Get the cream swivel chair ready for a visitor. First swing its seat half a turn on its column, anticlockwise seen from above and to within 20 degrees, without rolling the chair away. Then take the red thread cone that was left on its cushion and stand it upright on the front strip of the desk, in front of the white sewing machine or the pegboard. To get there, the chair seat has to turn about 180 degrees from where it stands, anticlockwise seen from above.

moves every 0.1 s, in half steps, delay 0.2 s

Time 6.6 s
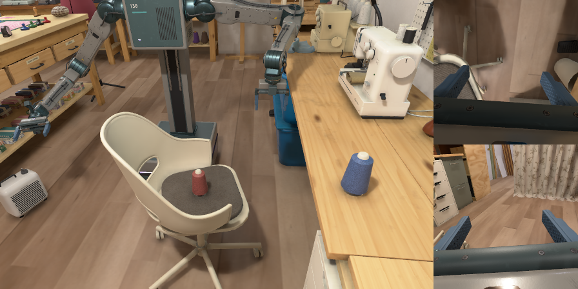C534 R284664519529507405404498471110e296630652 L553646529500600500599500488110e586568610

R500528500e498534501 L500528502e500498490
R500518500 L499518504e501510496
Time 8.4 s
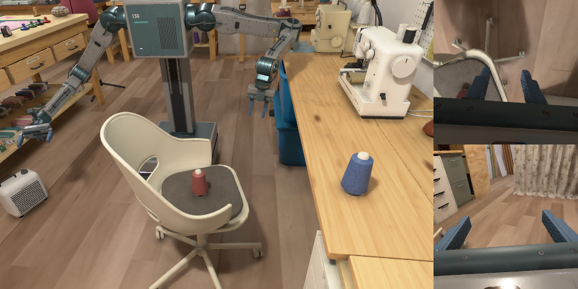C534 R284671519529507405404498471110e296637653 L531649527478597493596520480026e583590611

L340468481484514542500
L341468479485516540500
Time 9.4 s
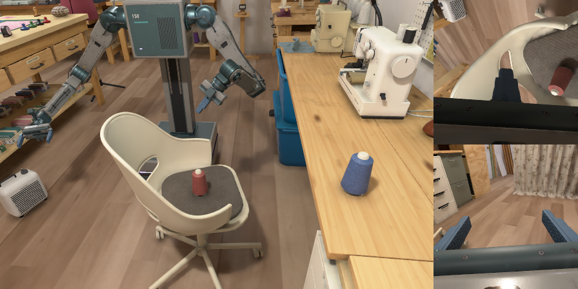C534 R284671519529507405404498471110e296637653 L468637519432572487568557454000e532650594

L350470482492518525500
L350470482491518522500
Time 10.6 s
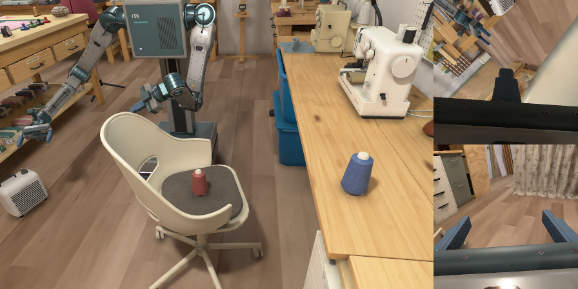C534 R283671519529507405404498471110e296637653 L407630507414550504533562428000e461653579

L456510395500484500500
L456508373500472500500
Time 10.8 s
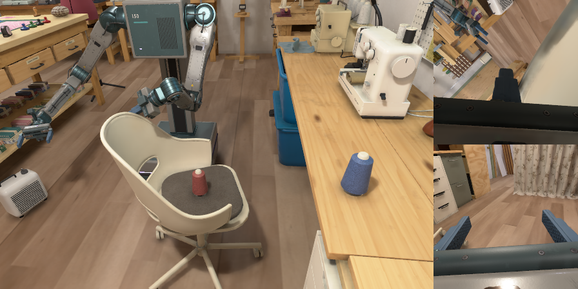C534 R283671520529507405404498471110e296637653 L404632502413550504532561428000e460650575

L459506357500462500500
L470504347500454500500
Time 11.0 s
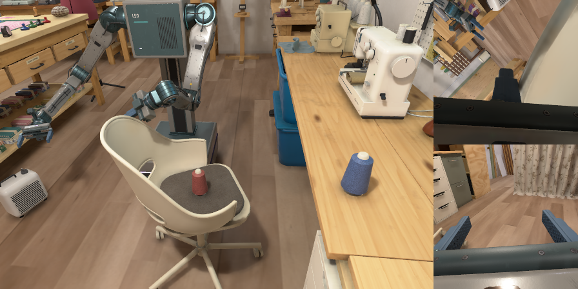C534 R283671520529507405404498471110e296637653 L400632493413550500535561429000e458647571

L483502342500452500500
L495500343500450500500
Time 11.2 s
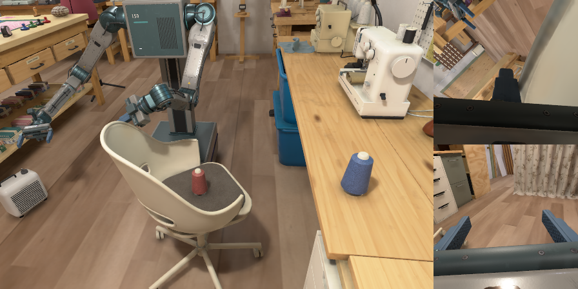C534 R283671519529507405404498471110e296637653 L396633482414550491542561433000e457643566

L509498348500448500500
L519496357500446500500
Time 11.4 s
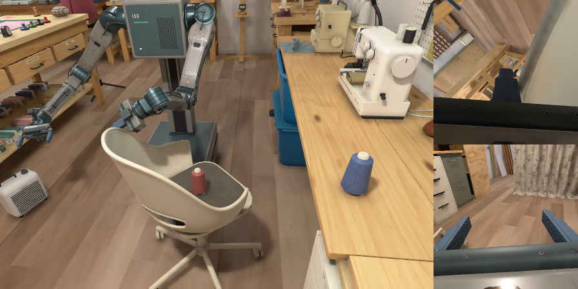C534 R283671519529507405404498471110e296637653 L395633469416550480551561439000e456639561

L530496363500444502500
L541496368500444502500
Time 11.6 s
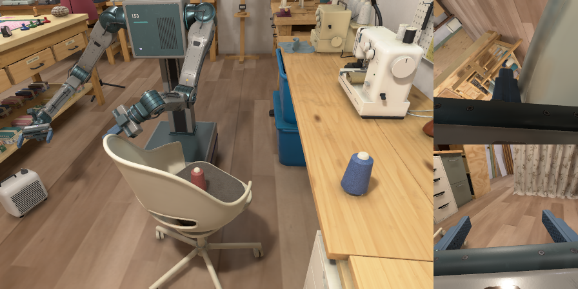C534 R283671519529507405404498471110e296637653 L395633457419551469559561447000e456635556

L550496372498446501500
L559496376498446500500
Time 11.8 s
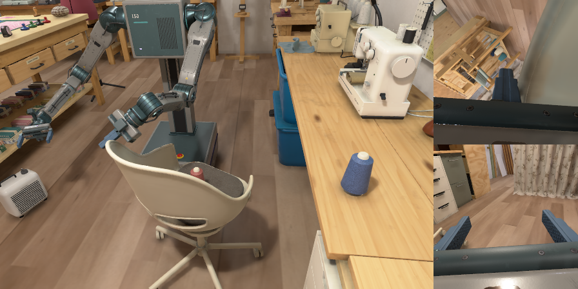C534 R283671519529507405404498471110e295637653 L397633446425550458566561456000e457632553

L567496380500446500500
L576496386500446500500
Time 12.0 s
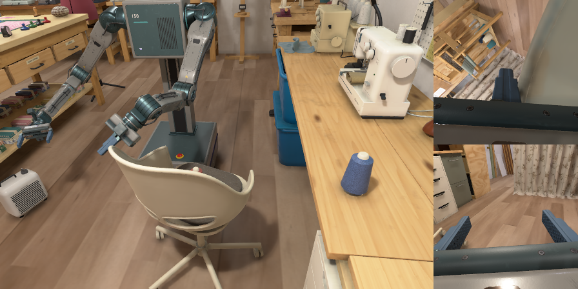C534 R283671520529507405404498471110e295637653 L400633436431550447571561466000e457628549

L585496392500446502500
L593496398498446501500
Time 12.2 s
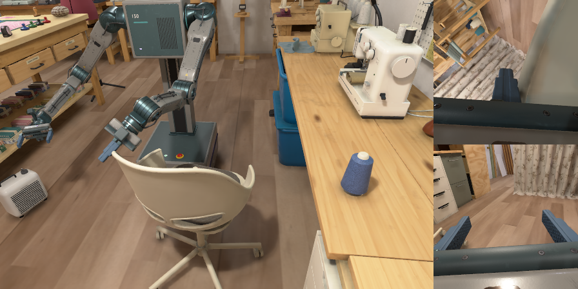C534 R283671519529507405404498471110e295637653 L405633427440551438576561476000e458624546

L600496404498446501500
L609498410498446500500
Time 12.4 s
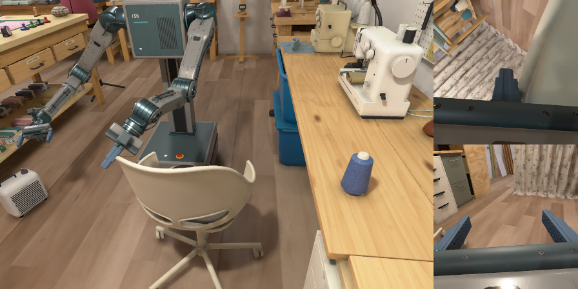C534 R283671519529507405404498471110e295637653 L411633418449550430578561487000e460620542

L618498416500446500500
L629496423500450500500
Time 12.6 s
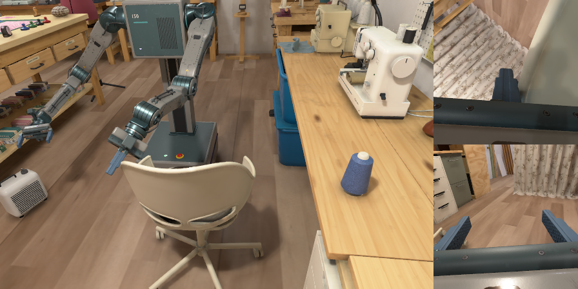C534 R283671519529507405404498471110e295637653 L418633410460550423579561498000e461616539

L639496430500456502500
L651496441500462502500
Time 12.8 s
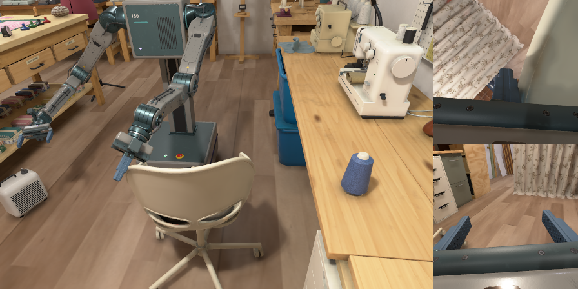C534 R283671519529507405404498471110e295637653 L427633403471550418579561510000e463611536

L657496452500468502500
L661496468500468500500
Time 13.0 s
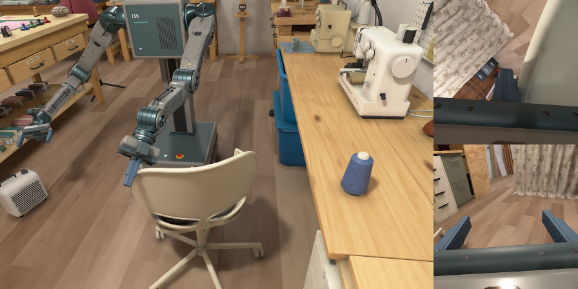C534 R283671519529507405404498471110e295637653 L437632398481550416577561519000e466605532

L661496480500462500500
L658498493500456500500
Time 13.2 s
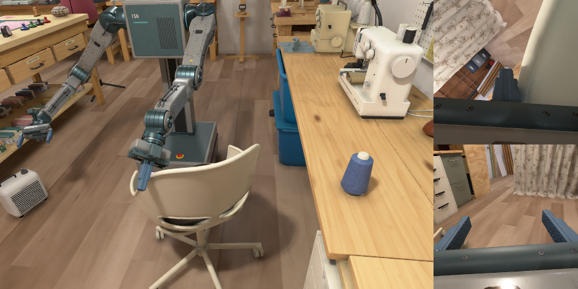C534 R283671519529507405404498471110e295637653 L449632393488550414575561525000e471602530

L651498502500450500500
L642498515500448500500
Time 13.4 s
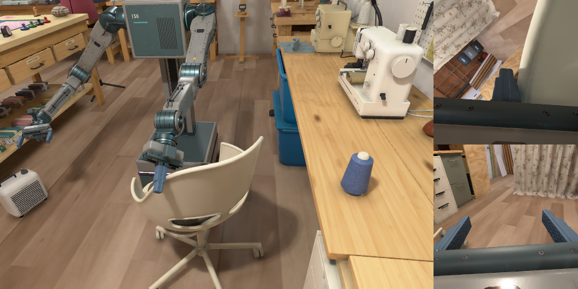C534 R283671519529507405404498471110e295637653 L461632391497550414572561533000e475601529

L640498524500446500500
L636498534498446500500
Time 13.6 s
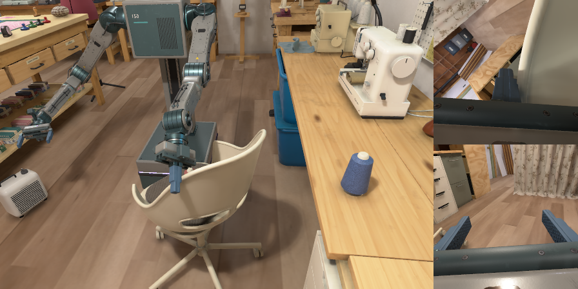C534 R283671519529507405404498471110e295637653 L473632391509550414567561542000e477601529

L634500543498446500500
L629500553498446500500
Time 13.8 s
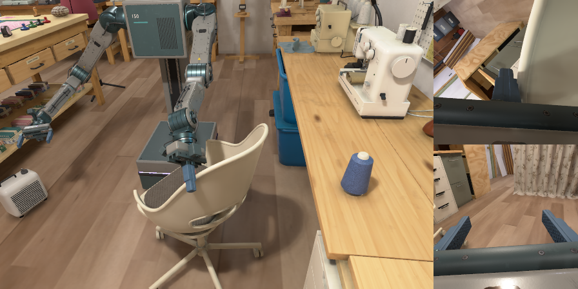C534 R283671519529507405404498471110e295637653 L483632393521550416560561552000e479603530

L624500559500446500500
L620502569500446500500
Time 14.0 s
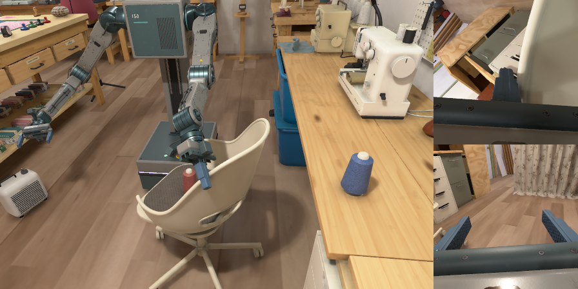C534 R283671519529507405404498471110e295637653 L494631396533550420552561559000e481606531

L614502576500446500500
L606502584500448502500
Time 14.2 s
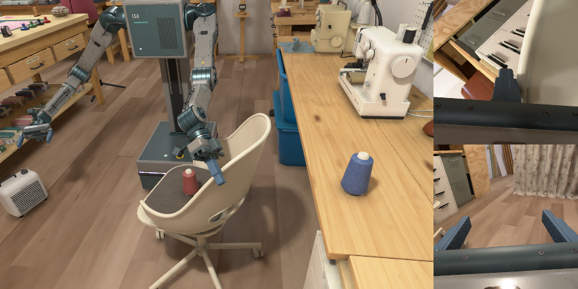C534 R283671519529507405404498471110e295637653 L503631400544550425543561566000e484609532

L599502589500448500500
L585502585500454500500
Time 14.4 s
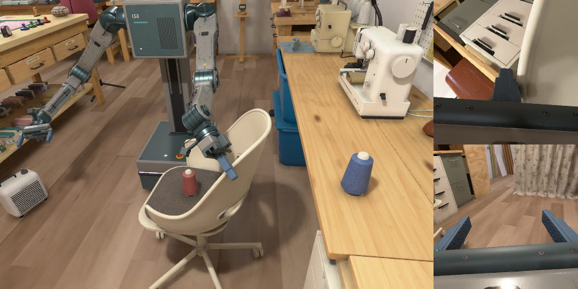C534 R283671519529507405404498471110e295637653 L512631406554550433533561572000e486612534

L567502575500462500500
L545502554500472500500
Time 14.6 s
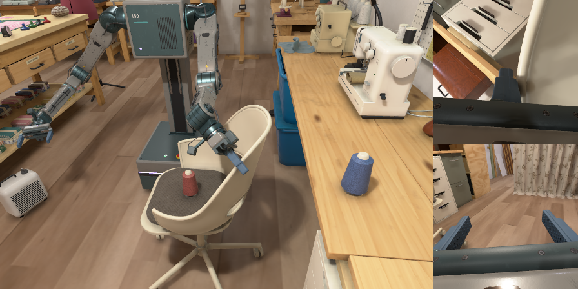C534 R283671519529507405404498471110e295637653 L520631412563550441523561576000e488615535

L525502533
hold
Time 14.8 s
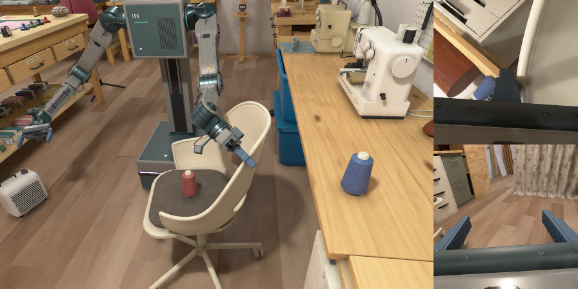C534 R283671519529507405404498471110e295637653 L525631418569550447515561578000e489617537

hold
hold
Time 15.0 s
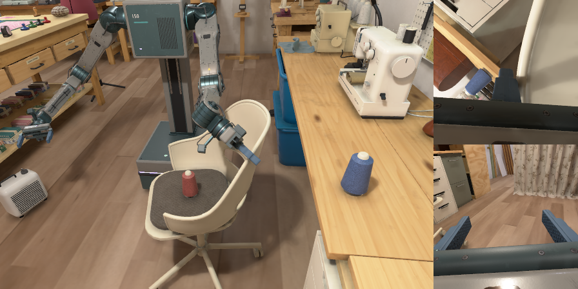C534 R283671519529507405404498471110e296637653 L527631420571550450512561578000e489618537

L500500502500500502540
L493486494500500502540
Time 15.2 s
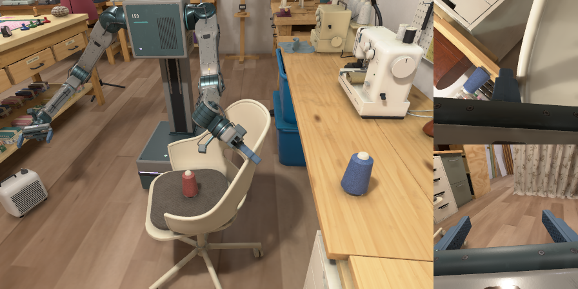C534 R283671519529507405404498471110e296637653 L527631420572550451511561578000e489618537

L483470484500500500540
L467448474504504499540
L451438472511508498540
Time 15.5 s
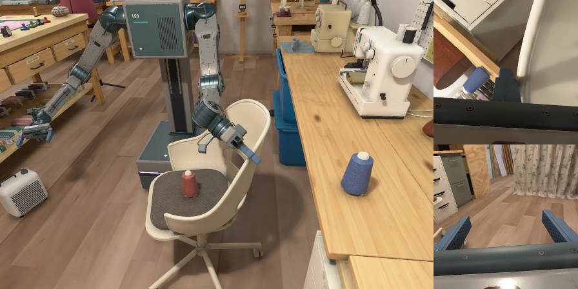C534 R283671519529507405404498471110e296637653 L526631420571550451511561578000e489616536

L432442482516512500540
L416456499520514501540
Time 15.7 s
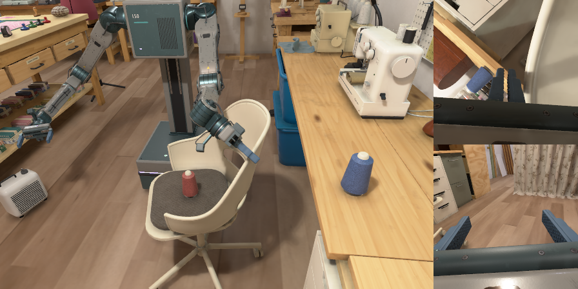C534 R283671519529507405404498471110e295637653 L524627418571550451512560579027e486612534

L400482522522516501540
L390504540525516500523
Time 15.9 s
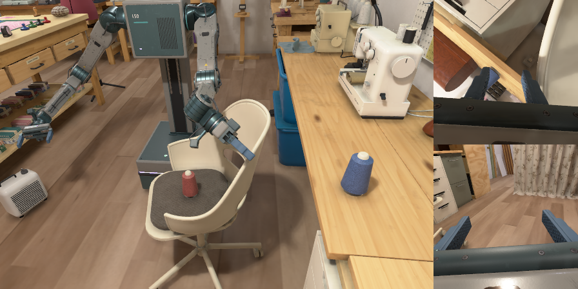C534 R283671519529507405404498471110e295637653 L518622416570552451515556581066e483609532

L388530560527516500500
L391550571527514498500
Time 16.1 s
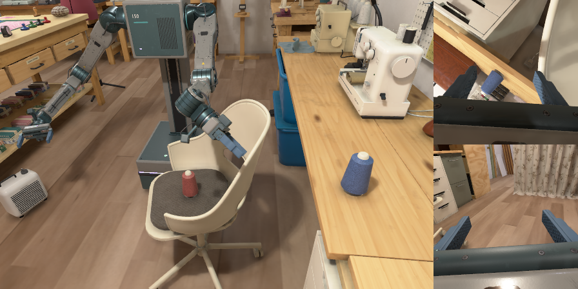C534 R283671519529507405404498471110e295637653 L510621417567556451518551584100e479610533

L399568581527512498500
L406578585527508498500
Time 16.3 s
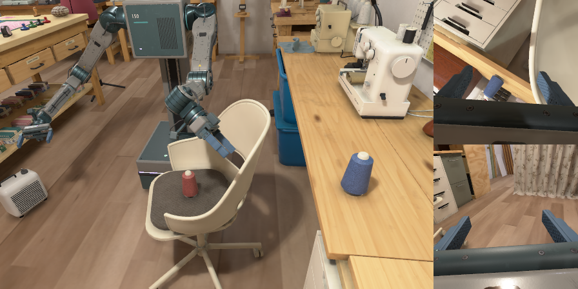C534 R283671519529507405404498471110e295637653 L501623422565559452523545587100e474615536

L414586589527508498500
L420590590525506498500
